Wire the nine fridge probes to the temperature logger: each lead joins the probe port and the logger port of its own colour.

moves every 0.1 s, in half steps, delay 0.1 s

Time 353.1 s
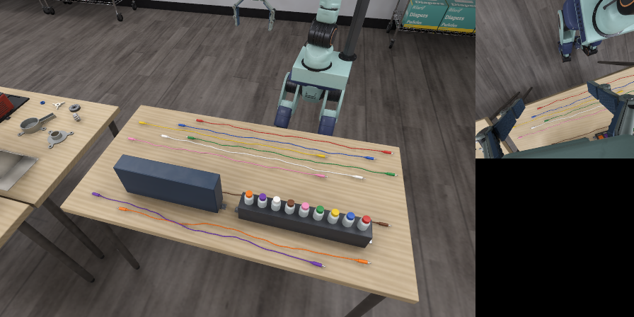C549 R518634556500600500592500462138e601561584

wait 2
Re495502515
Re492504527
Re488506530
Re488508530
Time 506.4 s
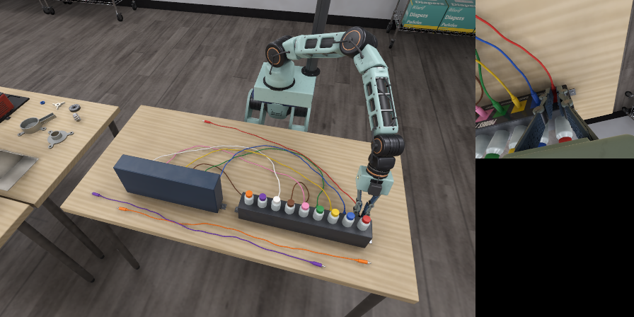C549 R603716372492596473596500471010e599612470

hold
R503496505500500500511
hold
hold
R499502502
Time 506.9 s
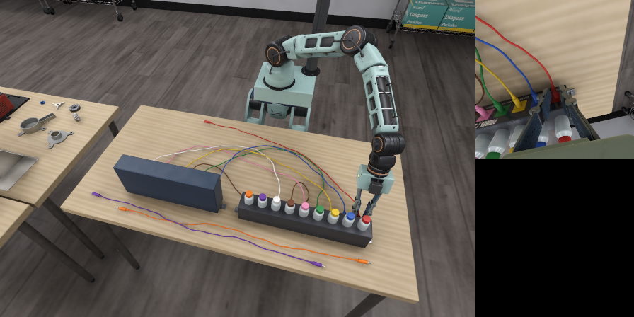C549 R603715372492596473596500472022e600611470

R500492506
R502472515500504500500
R487458527500510500500e509466530
R459454544500516500500
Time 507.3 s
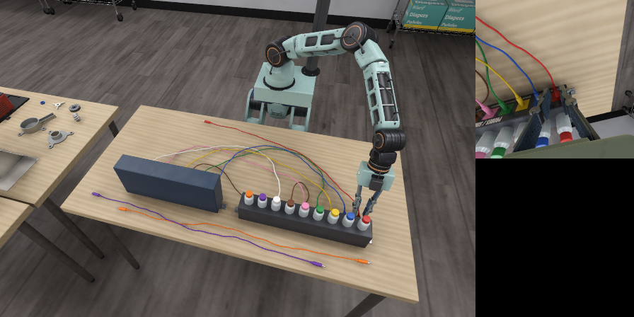C549 R603712374491596473595500470022e600609472

R431466554500522500500
R411484556500524500500
R401498555502524501500
R401502555501524503500
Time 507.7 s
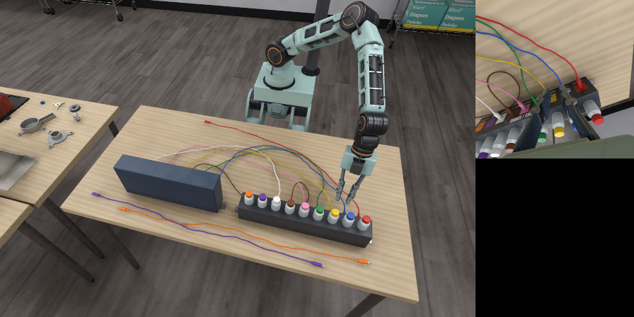C549 R587706386488596474589499455022e599597480

R399504554501526503500
R401504555502526501500e483476514
R400502552500526500500
R402502553499524502500
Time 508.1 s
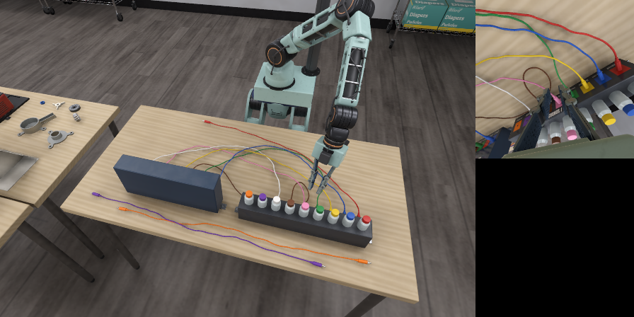C549 R565707398483596477579499438022e594590484

R399502554501524503500
R399502554502524501500
R399502554502526501500
R402502553501526503500
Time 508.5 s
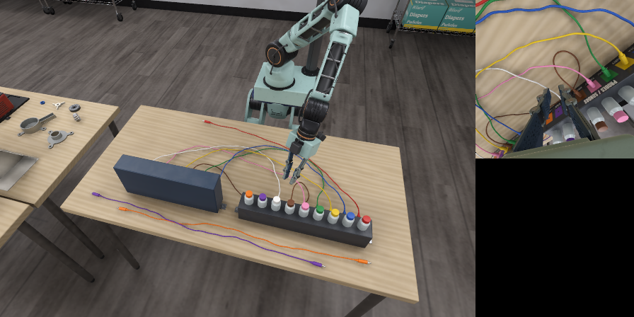C549 R543707410479596480566499425022e587584485

R403502553499524502500e475490492
R399502554499524502500e469490490
R399502554502524501500
R401504555502526501500
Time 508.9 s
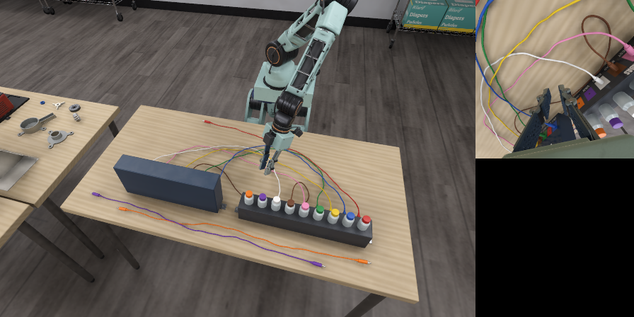C549 R522708422475596484551499414022e580581484

R399504554499526502500
R399502554499524502500
R401502555502524501500
R402502553501524503500
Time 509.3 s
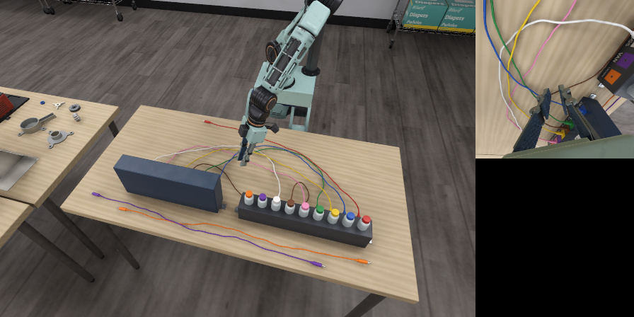C549 R500708434473596490534499406022e569579480

R402502557499526502500
R407502563499526502500
R416502574502524501500e456504488
R431502585502524501500
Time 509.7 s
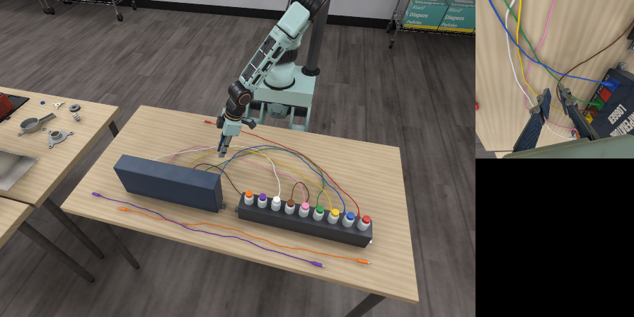C549 R478709447471595495515500401022e556579477

R445502596499524502500
R452502600499524502500
R457502604501524503500
R458502606502526501500
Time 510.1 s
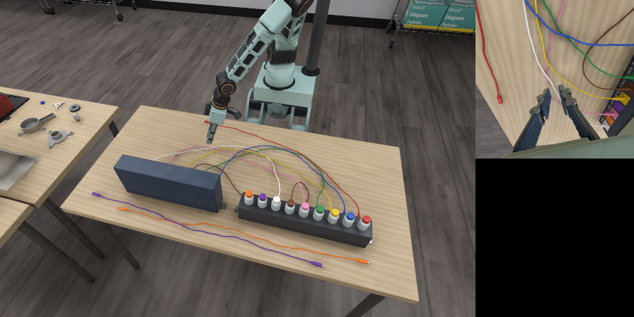C549 R467709468470595500497499400022e546577479

R460502607502526501500
R458502606502524501500
R462502599502524501500
R465502592500526500500
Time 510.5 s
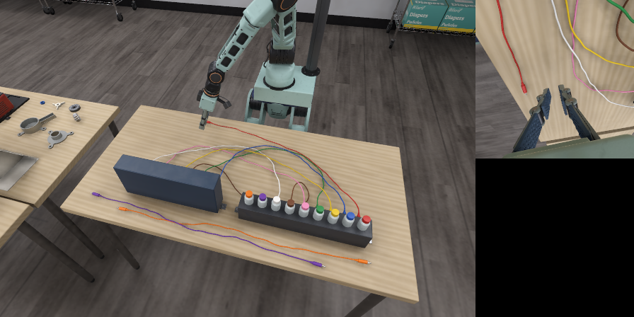C549 R458710491470595506479500402022e535575484

R472502577501522503500
R478500558501516503500
R487500536502510501500
R493500515
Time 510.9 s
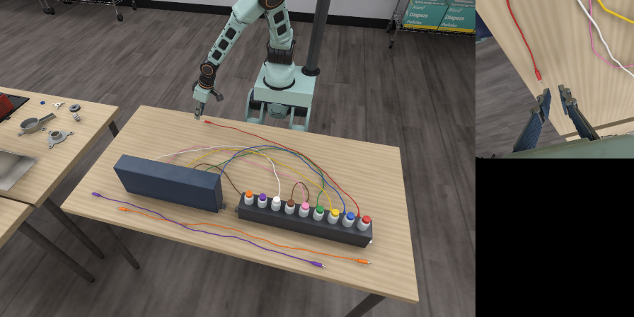C549 R452710507471595511464499407022e526574488

hold
hold
B497503500
B492509500
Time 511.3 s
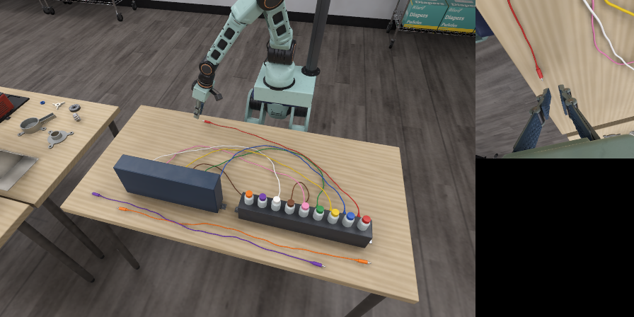C549 R452710508471595511464500407022e525574488

B486516500
B483520500
B484518500
B491510500
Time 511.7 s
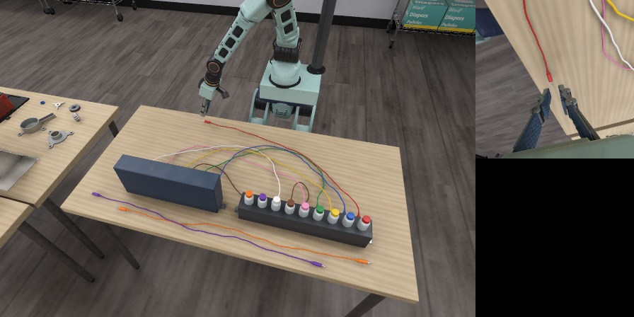C549 R460710512471595512464500407022e532575491

hold
hold
hold
hold
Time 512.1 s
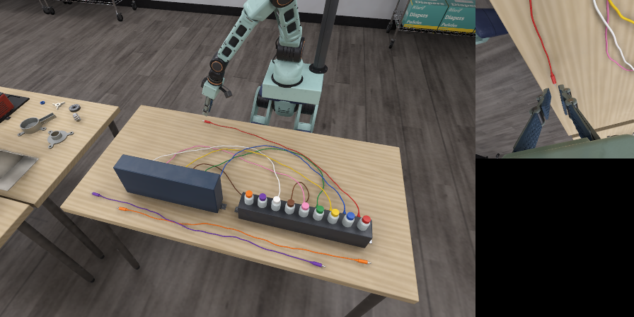C549 R462710512471595511464500407022e535574493

hold
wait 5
R500538500500502500500
R500570500
R497568501
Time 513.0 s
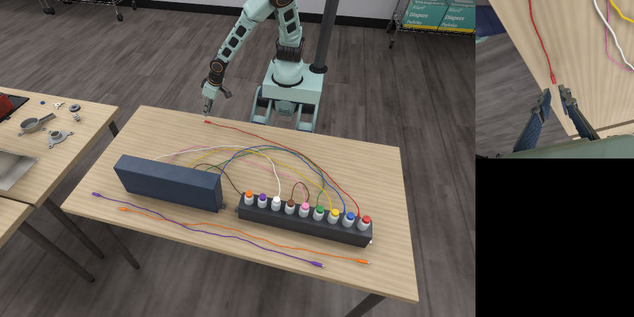C549 R462713512471595512463500407022e532575492

R500544500
R503528499
R501518498
R500508500
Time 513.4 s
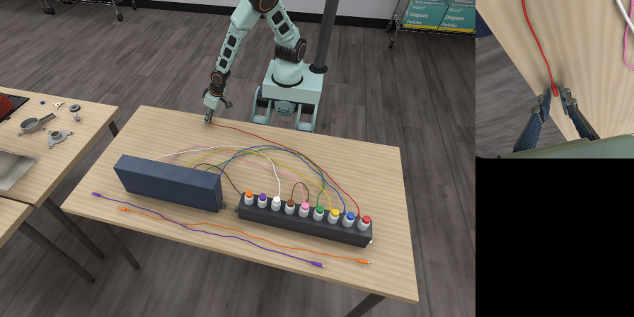C549 R462724512471595512463501407022e520579495

hold
hold
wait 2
R500502500500500500490
R500502500500500500490
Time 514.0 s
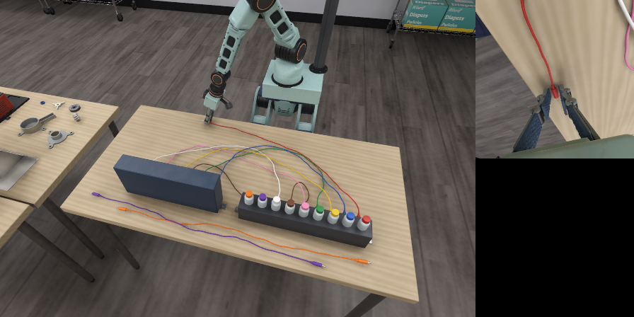C549 R462725512471595512463500407022e519579496

R500502500500502500490
R500502500500502500483
R500502500500500500500
hold
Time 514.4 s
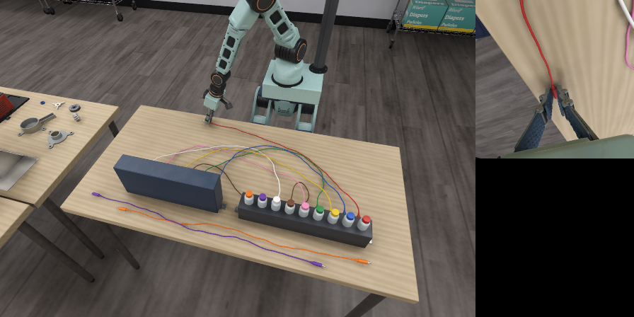C549 R462725512471595512462500407012e519579496

hold
hold
R500492500500498500500
R500474500500492500500
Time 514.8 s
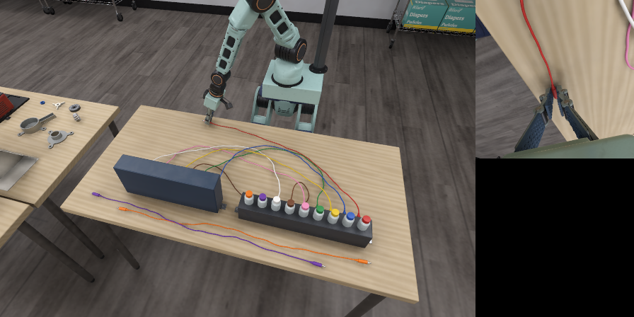C549 R462725512471595512463500407010e519579496

R499452496500484500500
R500436487501474498500
R503434471501466498500
R506444449500464500500
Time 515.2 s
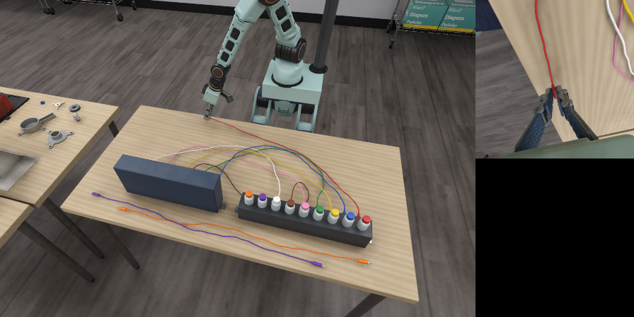C549 R462716511470595508474500403010e527574498

R507462431502462501500
R509480419502462501500
R509492413500462500500
R511496411499462497500
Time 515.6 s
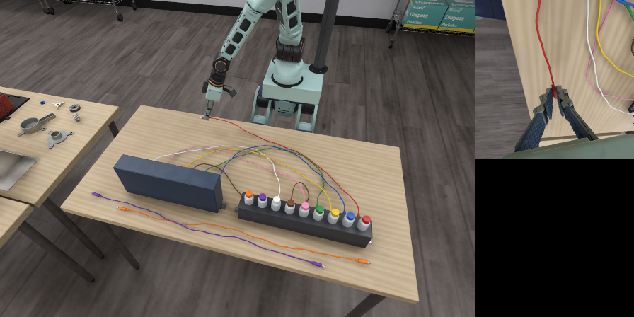C549 R463707497469595500502501400010e537570500

R511498413499462497500
R509498413498462499500
R509498413498462499500
R511498413500460500500
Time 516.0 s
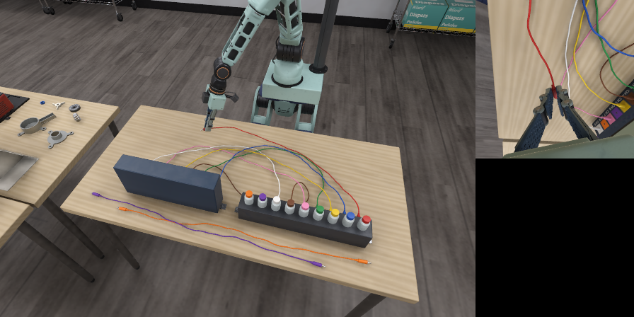C549 R465706478471595491531501405010e538571498

R511500413500460500500
R511498413498462499500e491512482
R511498413499462497500e489514482
R511498413498462499500
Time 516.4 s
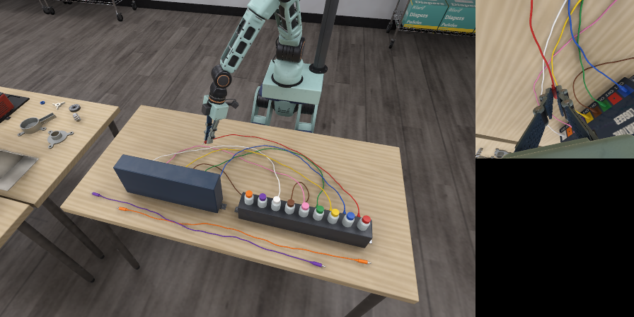C549 R467706459476596484557501418010e536573495

R508500414500462500500
R509502413500462500500
R506510414500462500500
R504518415498462499500
